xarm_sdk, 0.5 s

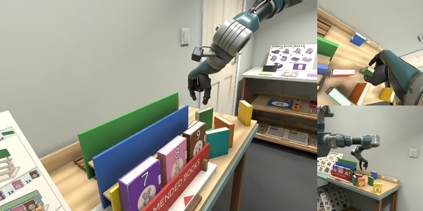R 470 -194 183, 0 -11 -99, 94 -35 3, 20, tips 15 23 124, 15 72 125, 6 43 74, -10 40 64, -21 39 59. Base. Camera 219 344 373, 59 -74 -34, -79 -61 -5
arm.set_servo_cartesian([470.0, -194.0, 182.5, 178.0, 5.7, 69.4])
arm.set_gripper_position(174)
arm.move_thumb(15.2, 22.8, 124.3)
arm.move_index(15.1, 71.7, 125.5)
arm.move_middle(6.1, 43.2, 73.7)
arm.move_ring(-9.9, 39.9, 64.5)
arm.move_little(-21.5, 38.7, 59.5)
base.move(0.0, 0.0, 0.0)

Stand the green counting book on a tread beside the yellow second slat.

arm.set_servo_cartesian([488.0, -281.6, 136.1, 178.5, 0.3, 70.5])
arm.move_thumb(15.3, 22.6, 124.3)
arm.move_index(14.9, 71.7, 125.4)
arm.move_middle(5.9, 43.7, 73.9)
arm.move_ring(-9.9, 39.9, 65.9)
arm.move_little(-21.6, 38.9, 59.2)
base.move(0.0, 0.1, 0.0)
